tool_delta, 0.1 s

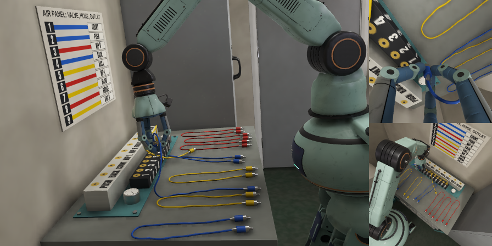R -114 302 880, 8 99 -13, 38 -15 -91, 7, tips 0 -19 145, 7 4 144, -7 4 144. Base. Camera 1271, -3 26 96, 99 11 0

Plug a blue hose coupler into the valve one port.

R464476511496503481493t500513494i490492493m510491493
